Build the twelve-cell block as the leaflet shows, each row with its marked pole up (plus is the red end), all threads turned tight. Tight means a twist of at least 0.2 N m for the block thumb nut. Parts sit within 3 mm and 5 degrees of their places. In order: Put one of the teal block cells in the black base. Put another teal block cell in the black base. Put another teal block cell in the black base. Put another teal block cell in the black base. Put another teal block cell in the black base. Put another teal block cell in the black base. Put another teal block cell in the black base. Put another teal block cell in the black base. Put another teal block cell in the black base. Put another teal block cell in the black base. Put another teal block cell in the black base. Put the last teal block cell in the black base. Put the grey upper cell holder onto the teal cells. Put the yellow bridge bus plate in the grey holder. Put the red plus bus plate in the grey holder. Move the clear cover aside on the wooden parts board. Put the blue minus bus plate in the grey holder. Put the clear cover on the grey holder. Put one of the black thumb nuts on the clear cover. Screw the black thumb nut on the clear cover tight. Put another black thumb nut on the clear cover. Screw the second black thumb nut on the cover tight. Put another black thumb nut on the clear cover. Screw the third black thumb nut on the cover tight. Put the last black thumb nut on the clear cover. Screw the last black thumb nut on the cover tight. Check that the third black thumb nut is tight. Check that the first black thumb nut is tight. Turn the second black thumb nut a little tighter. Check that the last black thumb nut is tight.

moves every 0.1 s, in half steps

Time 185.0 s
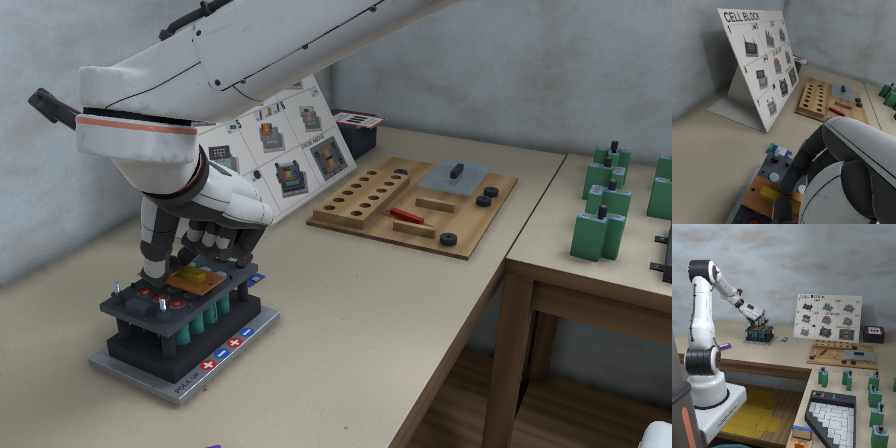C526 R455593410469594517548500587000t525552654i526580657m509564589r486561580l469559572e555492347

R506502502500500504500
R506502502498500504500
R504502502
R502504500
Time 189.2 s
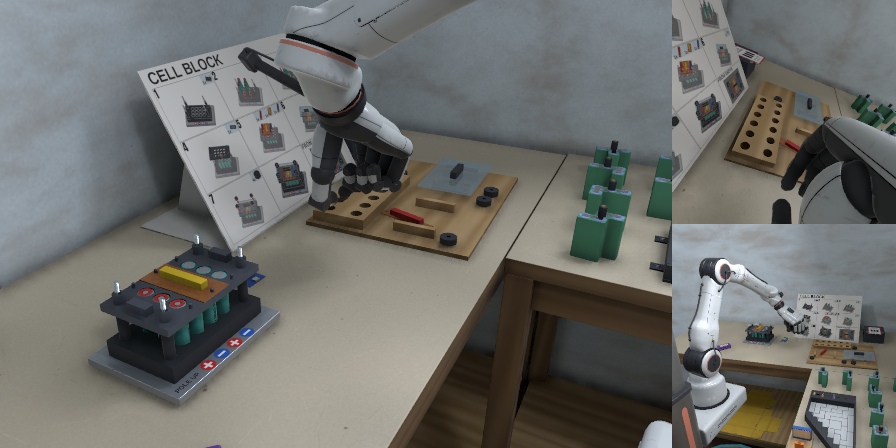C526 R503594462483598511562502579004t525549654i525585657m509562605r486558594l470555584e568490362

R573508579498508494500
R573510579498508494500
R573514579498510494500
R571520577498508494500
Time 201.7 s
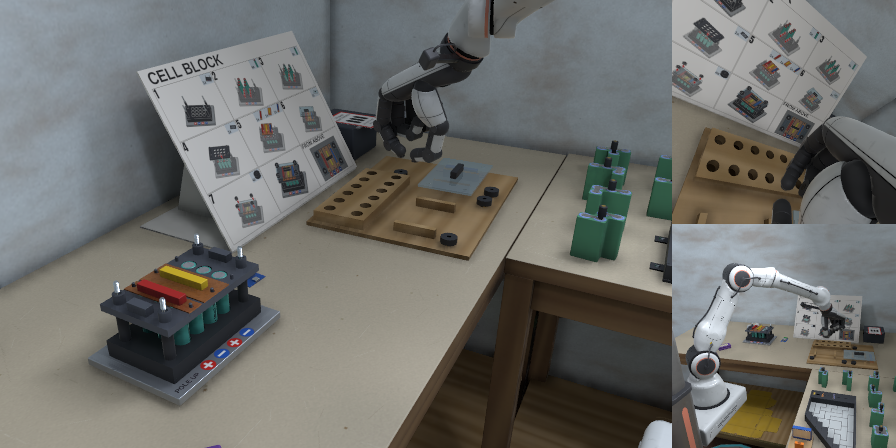C526 R531592500504600503436500577003t524549655i526585657m509562605r486557594l470556584e581495382

R574502585504468496500
R572504585504468498500
R573506583506466498500
R569516579506468498500
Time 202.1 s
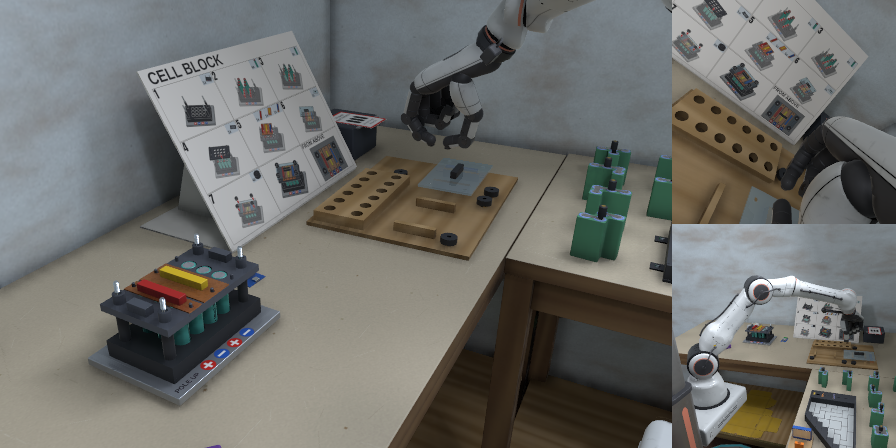C526 R549593522505600508417500555003t524549655i526585657m509562605r486557594l470556584e586507399

R561534570506474498500
R548550553504480498500
R528552530502488498500
R509540509
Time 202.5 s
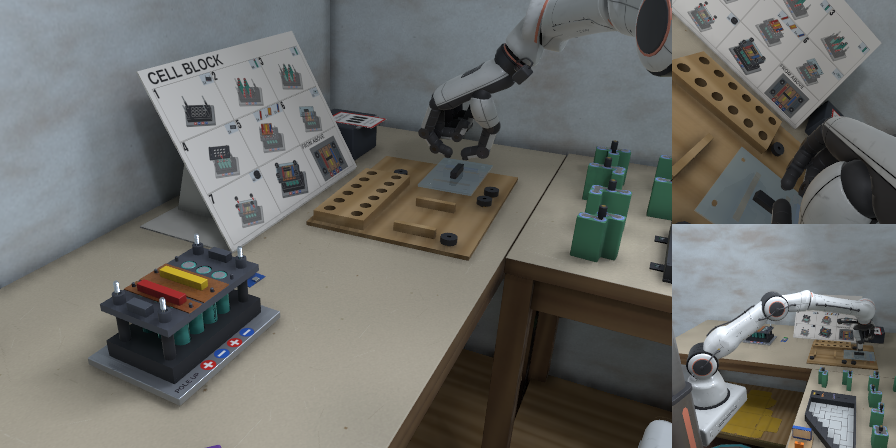C526 R557602532505599510410500544003t524549655i526585657m509562605r486557594l470556584e591523413

R502518500
hold
R500498496502500500500
hold
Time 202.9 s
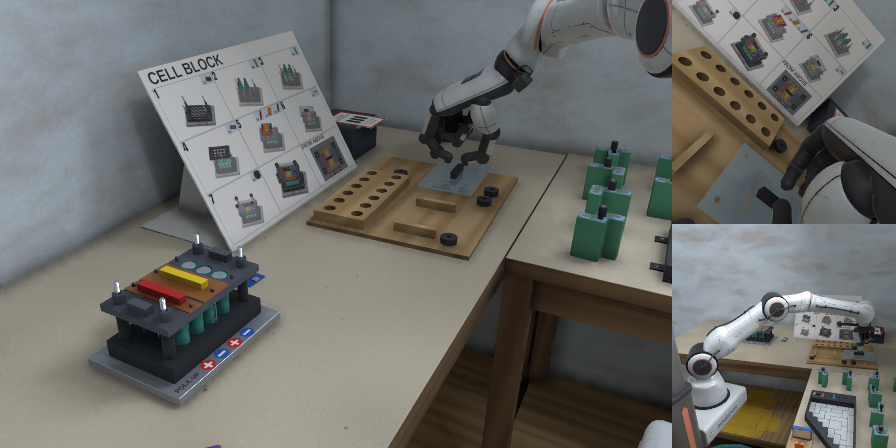C526 R558605532505599511410500544003t524549655i526585657m509562605r486557594l470556584e591524413

hold
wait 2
R498496496
R498496494
hold
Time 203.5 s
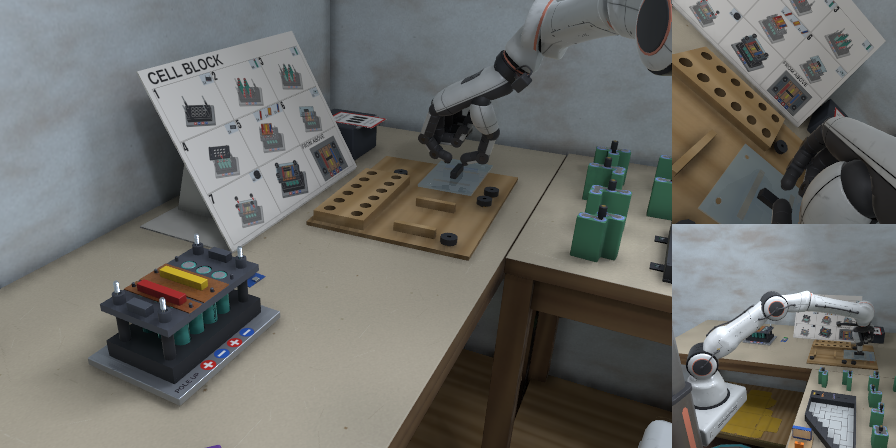C526 R557605532505599511410500544003t524549655i526585657m509562605r486557594l470556584e591523413

hold
hold
R500504498
R500512498
R500516498
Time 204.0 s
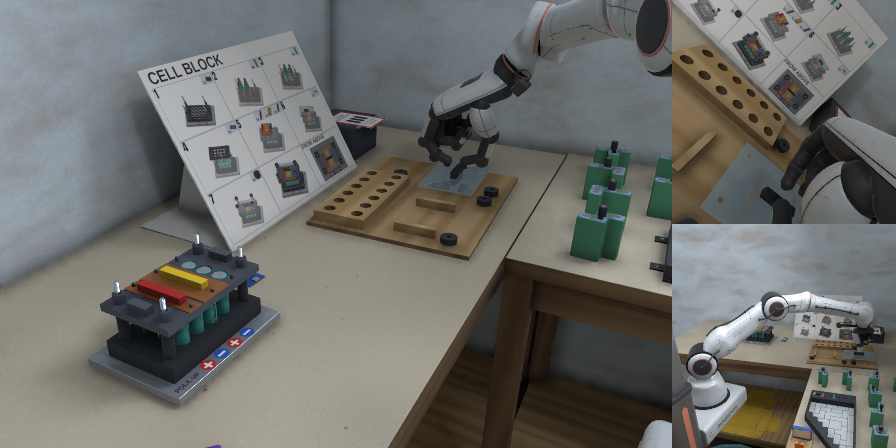C526 R557607532505599511410500544003t524549655i526585657m509562605r486557594l470556584e591523413

R500514498
hold
hold
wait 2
Rt500503500i500497500
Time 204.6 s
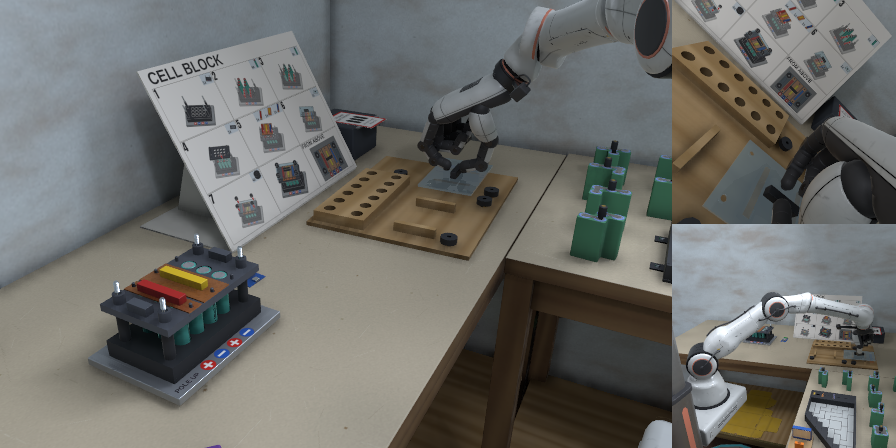C526 R557609532505599511410500544003t524549655i526585657m509562605r486557594l470556584e591524413

Rt500505500i500495500
Ri500495500
R500500498t500498500i500495500
Rt500499500i500499500
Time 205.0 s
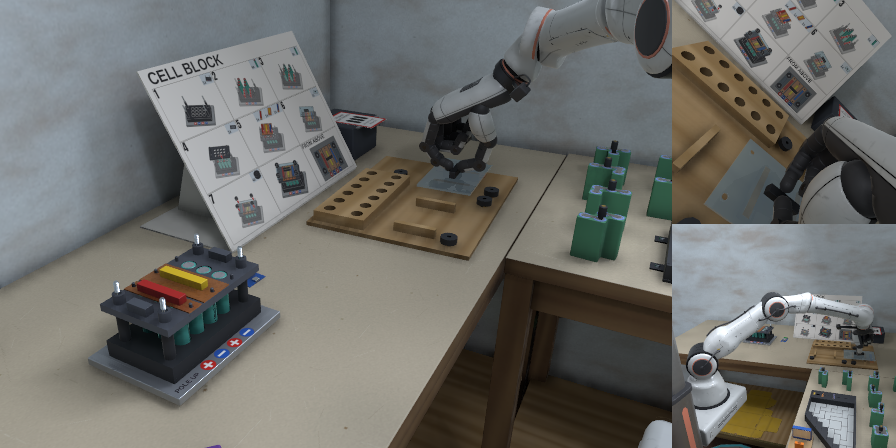C526 R557609532505599511410500544000t524552655i526581657m509561605r486557594l470556584e591524413

Rt501502498i501497498m500500499r500500499l500500499
R502498496t501505498m500500496r500500496l500501497
Ri500497498m500500495l501500496
Rm500500495r500500496l501501496
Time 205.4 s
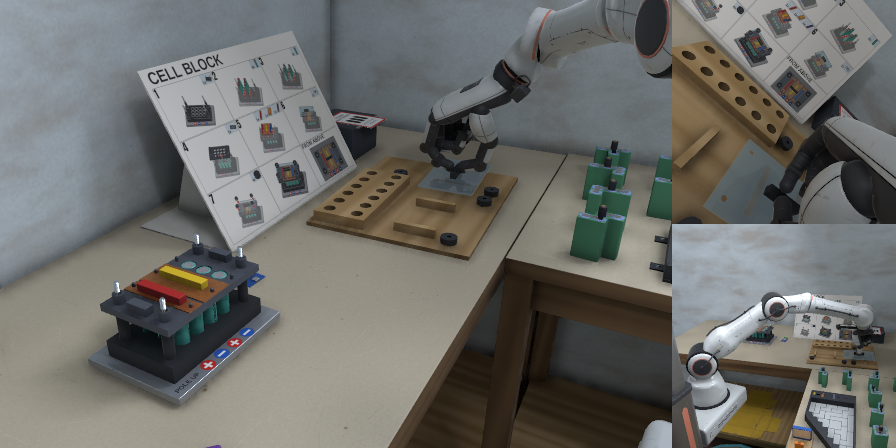C526 R557609532505599511410500544000t525552654i526580656m509562602r486557591l469556582e591524413

Rt500505498i500496498m500500496r500500496l501501497
Ri501495498m500500496r500500496l500501497
Rt501506498m500500496r500501496l500501497
Rt501507497i501494497m500500496r500501496l500501497
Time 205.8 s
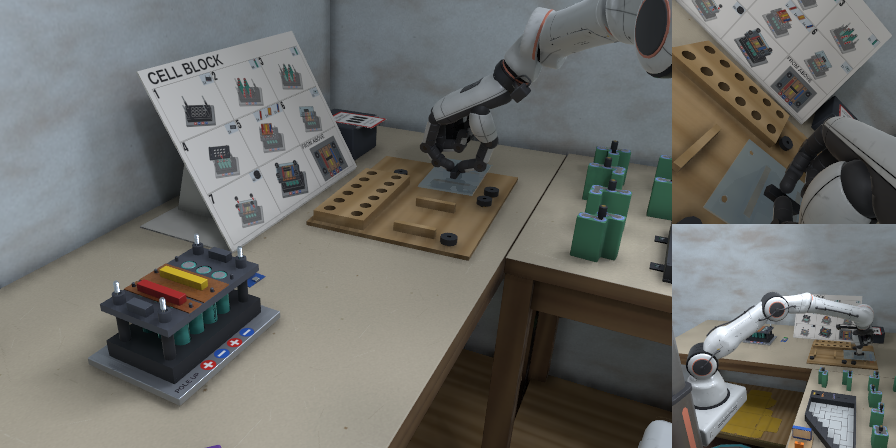C526 R557609532505599511410500544000t524552654i526580657m509562596r486557586l469557577e591524413

R500494498i501493497m500501496r500501497l500501497
R500482496t501508497m500501496r500501497l500501497
R497466492
R486460469m500501497r499502498l500501498
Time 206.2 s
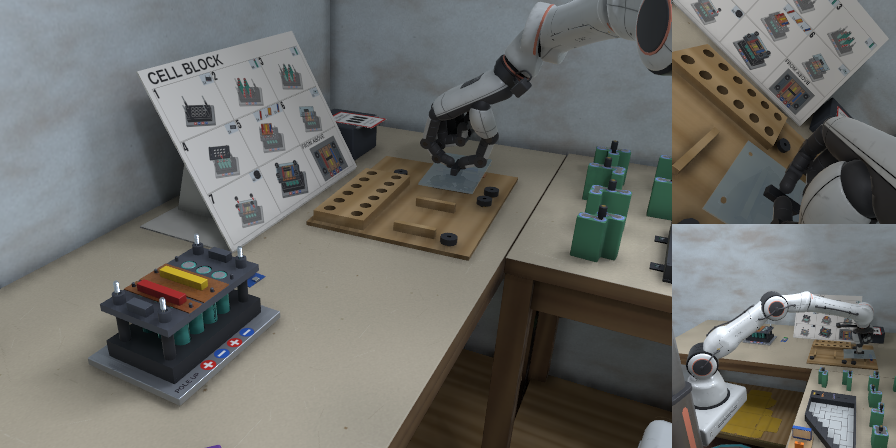C526 R557606531505599511410500544000t524553655i526580657m509563591r486558582l469559574e591522412

R474466444
R463476421r499502498
R456486407500502500500
R453494401
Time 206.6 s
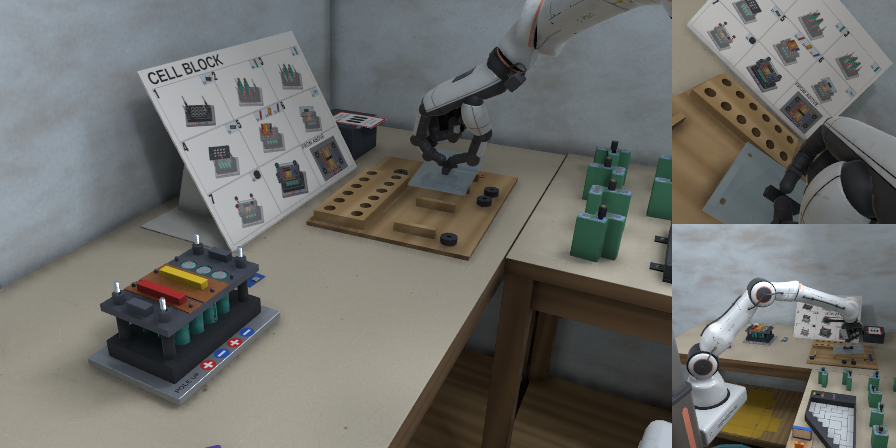C526 R551601518505599511410499544000t524553655i526580657m509564589r485560580l469560572e588507399

R455498403
R456506405
R460514411498500500500
R470524436
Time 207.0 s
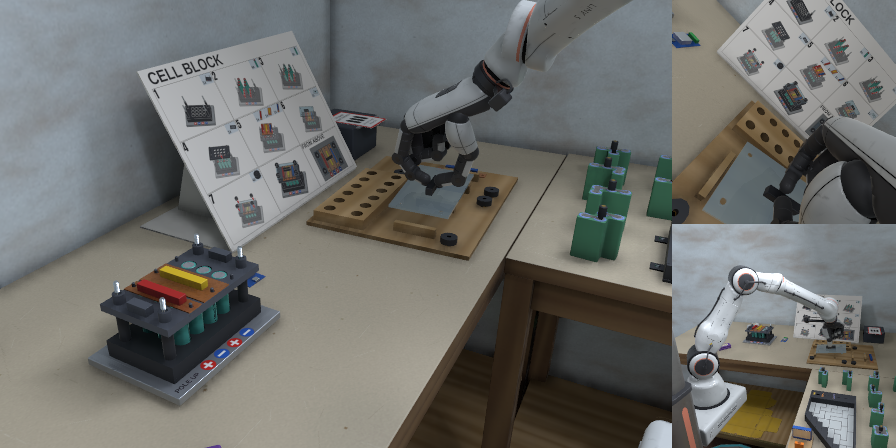C526 R540603495505599512411499545000t524553655i526580657m509564589r485560580l469560572e586496384

R484530465
R493528485
R498518494498500500500
R502506498
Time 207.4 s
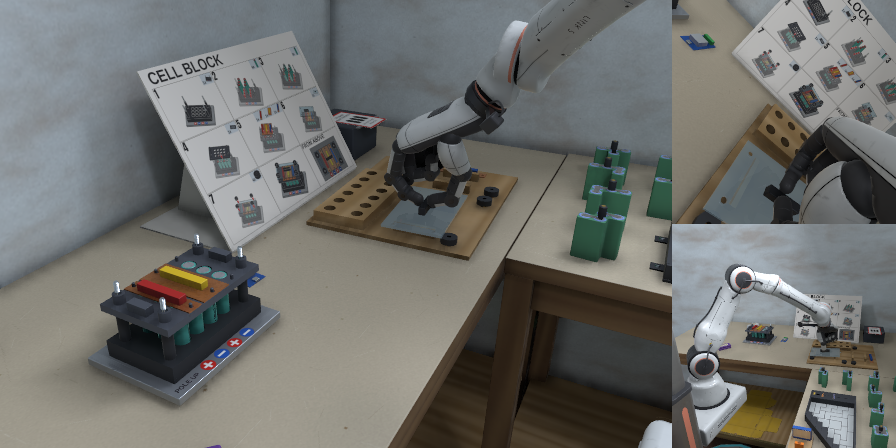C526 R538609491506599511411500545000t524553655i526580657m509564589r485560580l469560572e585496384

hold
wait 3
R500500500
hold
hold
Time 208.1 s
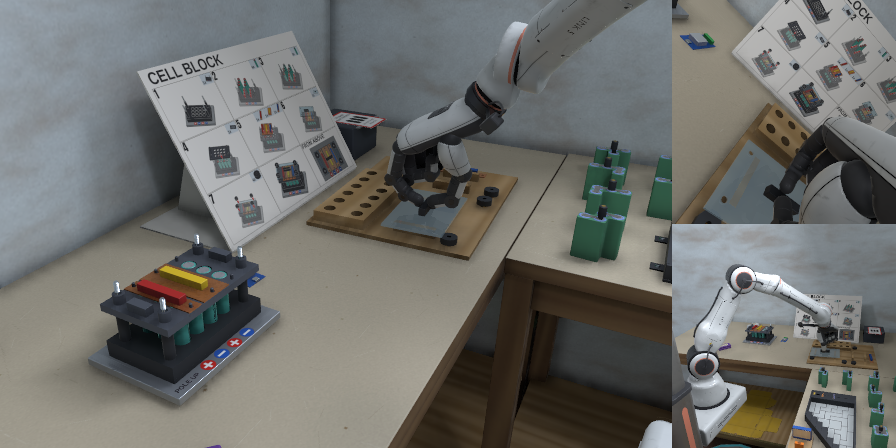C526 R538609491506599511411500545000t524553655i526580657m509564589r485560580l469560572e585496384

hold
Rt501504498i501496498
Rt500500501i500499500
Rt500499500i500501500
Rt500498500i500502500
Rt500497500i500503500
Rt500496500i499504500
Rt500498500m500499502r500499502l500499502
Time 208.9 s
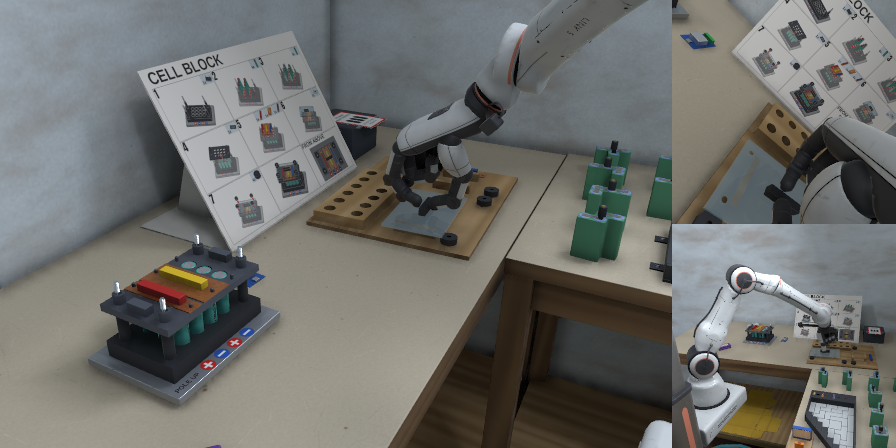C526 R538609491506599511411500545004t524549655i525584657m509564589r485560580l469560572e585496384

Rm500499508r500498506l500500504
Rm500499508r500499505l501498505
Rm500500509r500498509l502497508
Rm500500507
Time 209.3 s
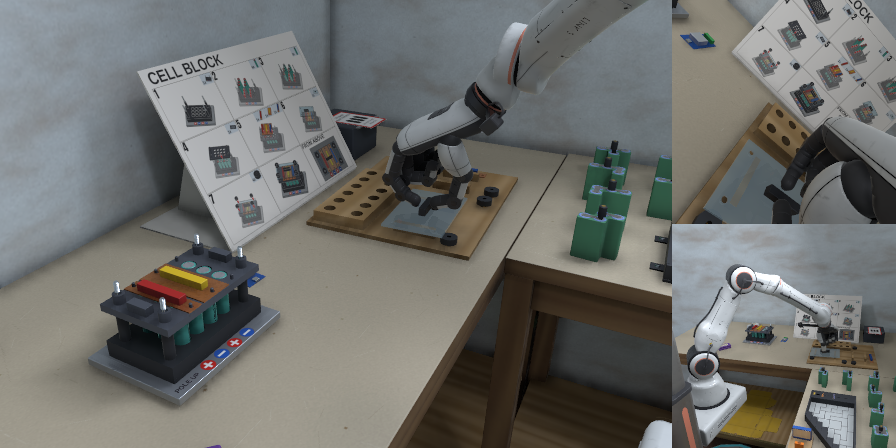C526 R538609491506599511411500545004t524549655i525585657m509562600r486558589l470556580e585496384

Rm500500507r500499506l500500504
Rm500500503r500500503l500500503
Rm499500502
R502490498
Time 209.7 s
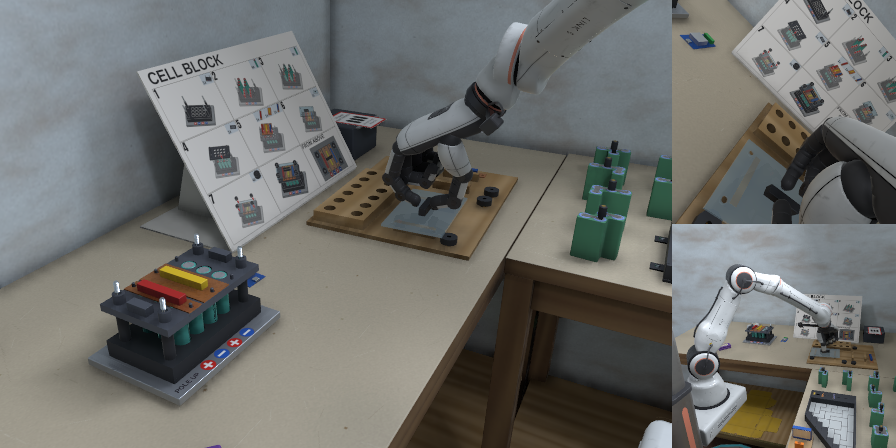C526 R538609491506599511411500545004t524549655i525585657m509562604r486557593l469556584e585496384

R502476498l501499501
R500466498m500500501
R500464498
R500474498
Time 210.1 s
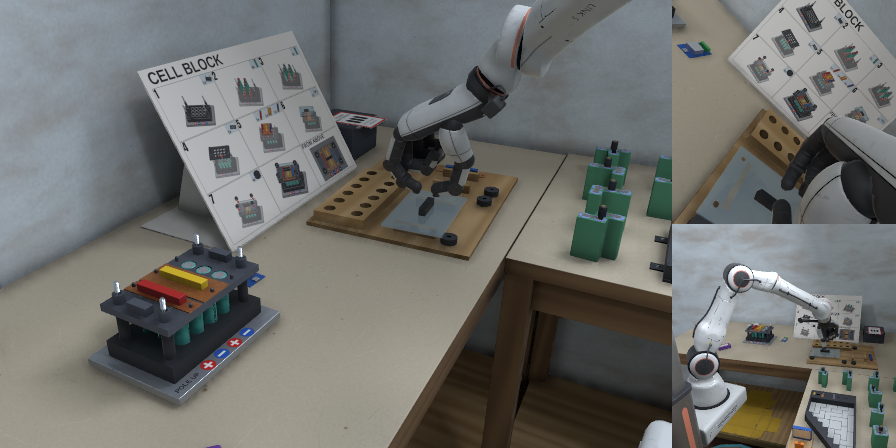C526 R538602491506599511411500545004t524549655i525585657m509561605r486557593l470555585e585494382

hold
R500496498
R500498498
hold
R504492502t500495499i499505499
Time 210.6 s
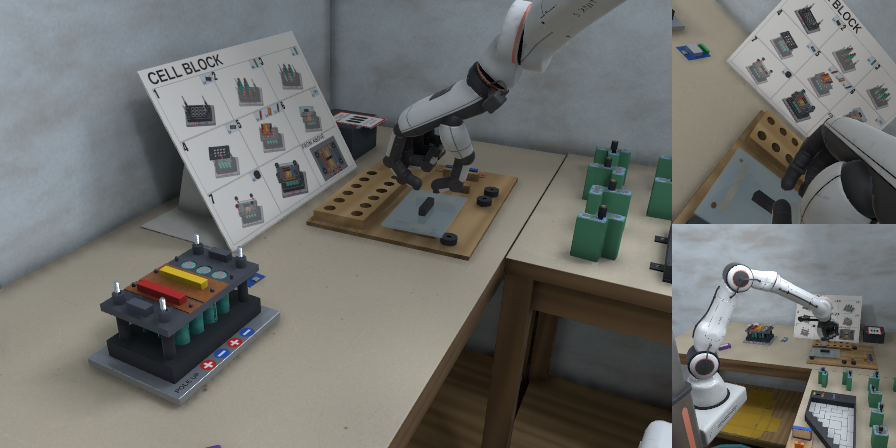C526 R538601491506599511411500545004t524549655i525586657m509561605r486557593l470555585e585494381

R507478513502500500500t500489499i499510499
R516474535504500498500t499485500i498515499
R530480564508500497500t497483509i497516509
R538490585510500497500t496485517i497516520
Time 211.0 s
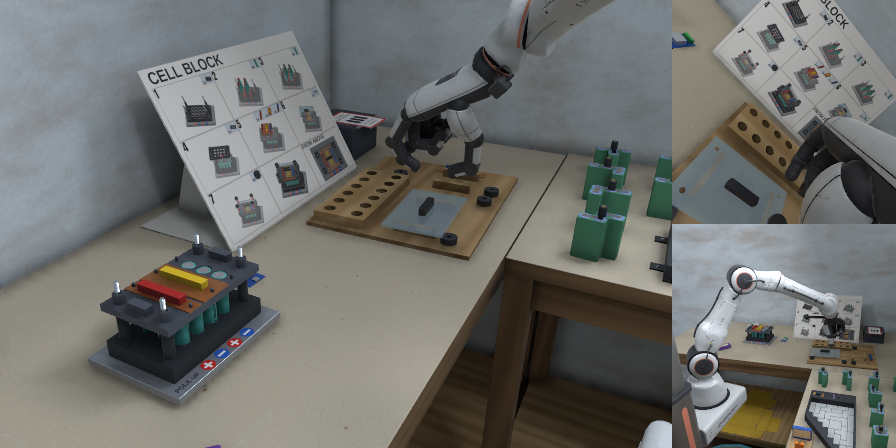C526 R542597499507599514411500545027t523533657i523601659m509562605r486557593l470555585e586496385

R542498591510502497500t499485519i499515519
R544502595512502495500t501488512i500510509
R542502593514500495500t501493505i500505502
R544504593514500495500t501497501
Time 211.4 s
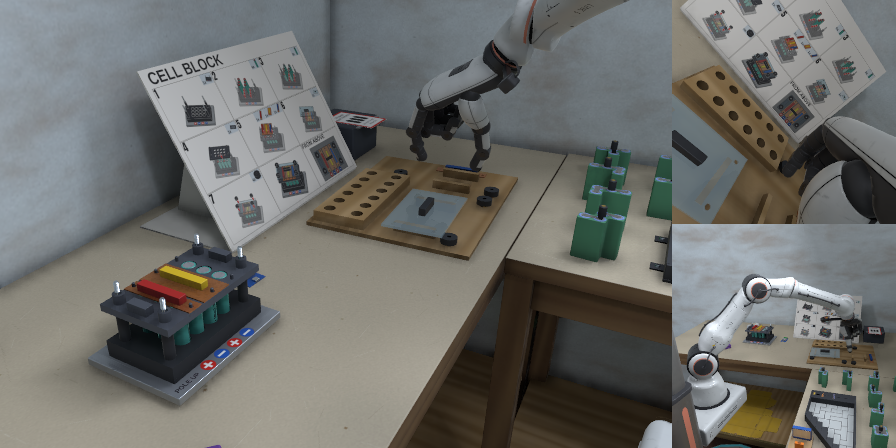C526 R552598523511597522411499545053t522516676i521618677m509562605r486557593l470555585e587505397

R544506593514500495500
R542512593514500495500t499499500
R536520587514500495500
R530528566512500497500
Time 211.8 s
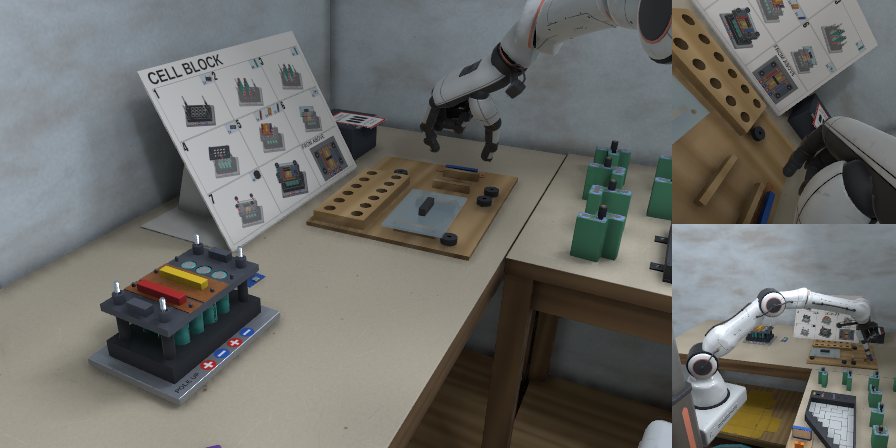C526 R561602543514595529411499545054t521515676i521618678m509562605r486557593l470555585e590520411

R516532535
R505524512
hold
R500498498
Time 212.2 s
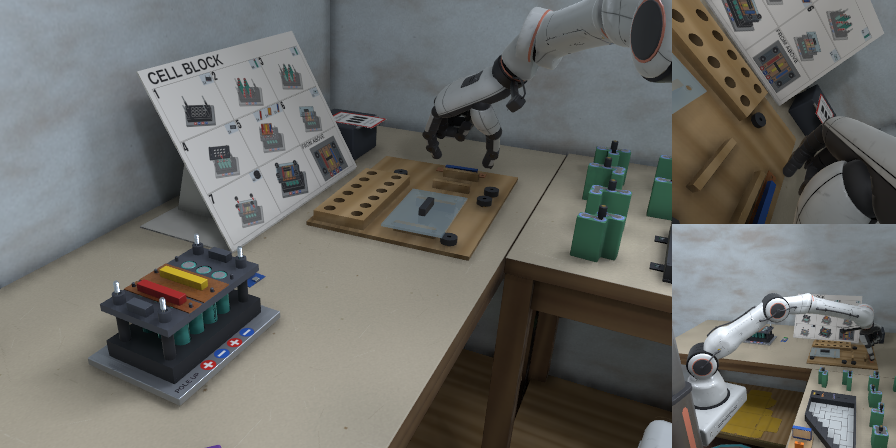C526 R562606547514594531411498545054t521515676i521618678m509562605r486557593l470555585e590525414

R500496498
hold
Rt501501500i503498500
hold
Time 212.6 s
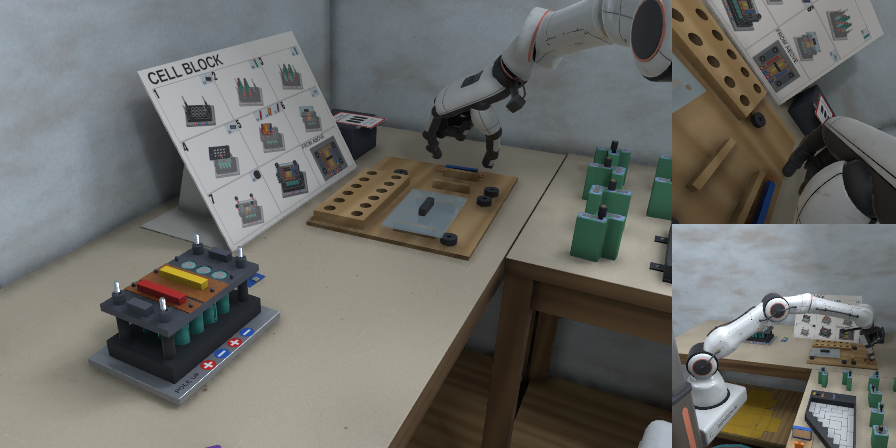C526 R562606547514594532411498545054t521515676i522618678m509562605r486557593l470555585e590525414

hold
Rt500501500i502500500
Ri502500500
Ri502500500
Ri502500500
Ri502500500
Ri502500500
Ri502500500
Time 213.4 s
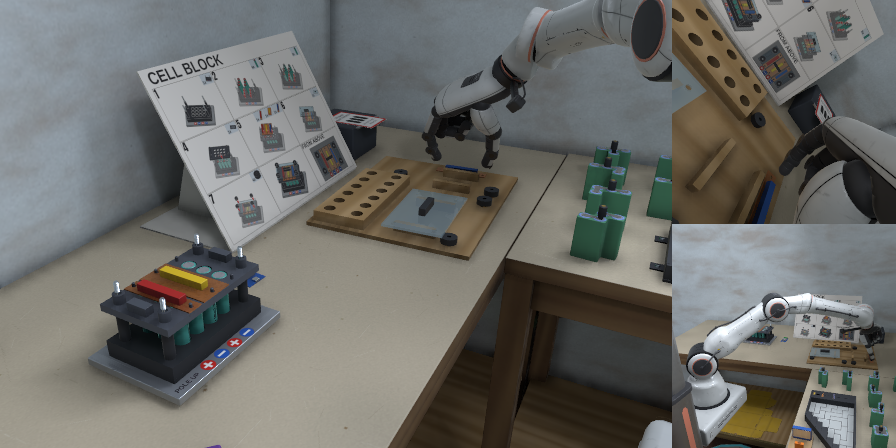C526 R562606547514594532411498545052t522516676i528616678m509562605r486557593l470555585e590525414

Ri502500500
hold
hold
hold
hold
R500496496
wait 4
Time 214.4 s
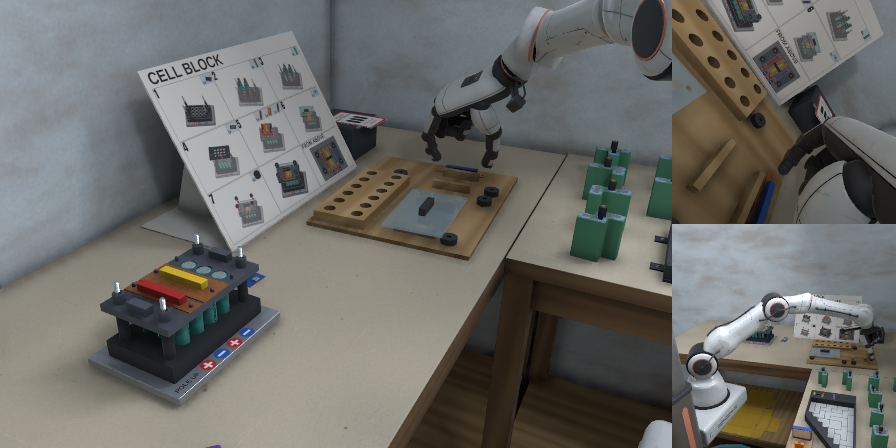C526 R562606546514594532411498545052t522516676i530616678m509562605r486557593l470555585e590525414

R500502498
R502506500500502498500
R502510500
R500508500
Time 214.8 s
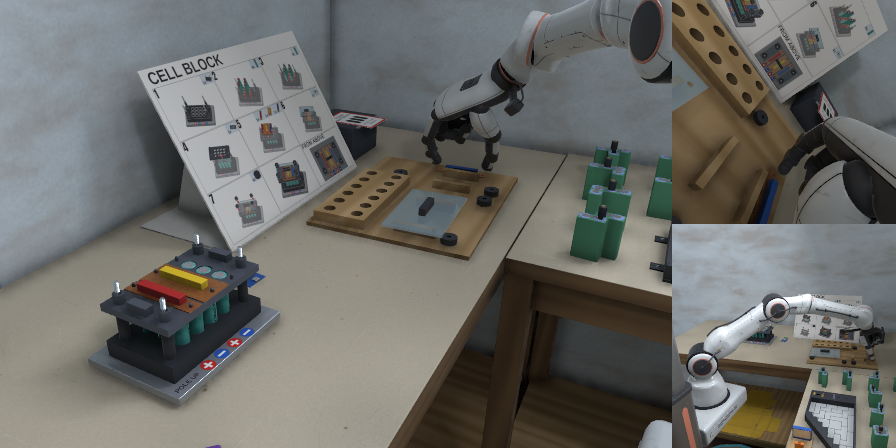C526 R563608547515594531411499546052t522516676i530616678m509562605r486557593l470555585e590525414

R500508500502500500500
R500506500
R500506498
R500504498
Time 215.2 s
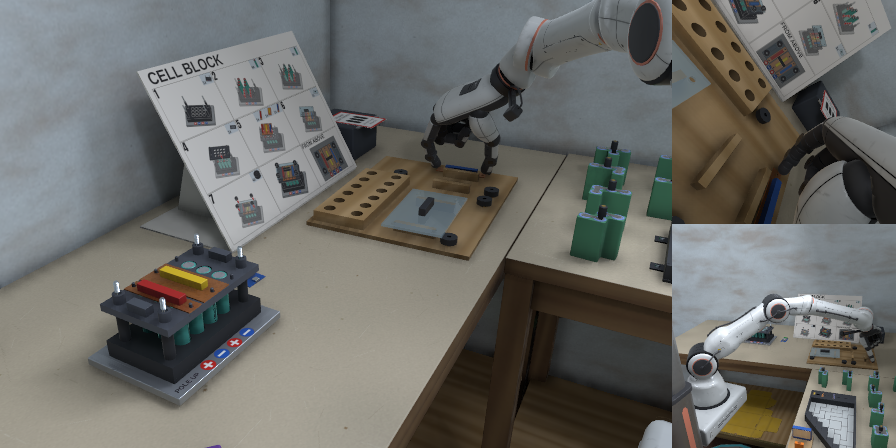C526 R562610547515593532411499546052t522516676i530616678m509562605r486557593l470555585e590526415

R500496498
hold
hold
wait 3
R502498496
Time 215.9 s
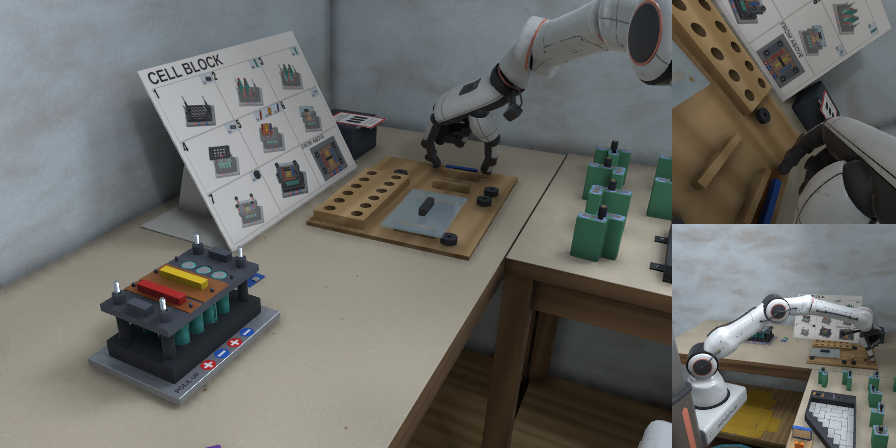C526 R562610547515593532411499546052t522516676i530616678m509562605r486557593l470555585e590526415

R502500496
hold
hold
Ri500499501
Rt501510500i500496500
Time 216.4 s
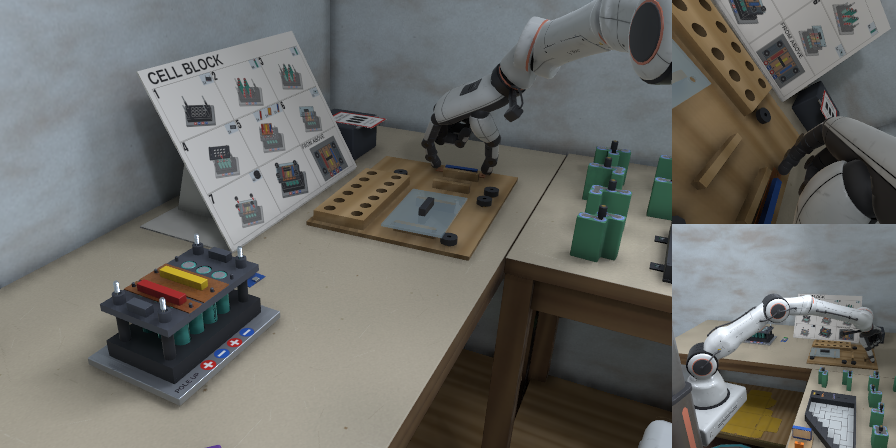C526 R563610547515593532411498546052t522516676i530616678m509562605r486557593l470555585e590526415

Ri501496500
R500500498t501510500i501495500
Rt501506500
Rt501510500i501496500
hold
